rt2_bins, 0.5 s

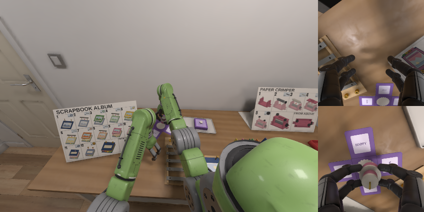R 588 -331 50, -1 0 -100, -91 -40 0, 30, tips 19 -25 131, 18 22 131, -18 20 130, -18 -23 131. L 419 -136 70, 0 0 -100, 86 51 0, 76, tips 18 46 147, 18 -46 147, -18 -46 146, -18 46 146. Base. Camera 110 -41 650, 68 -36 -64, -46 -89 0

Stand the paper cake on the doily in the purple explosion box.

0 133 141 114 127 128 151 224 128 128 128 128 128 128 128 128 128 128 128 128 128 128 128 128 128 128 102 128 128 128 128 128 128 128 128 128 128 128 128 128 128 128
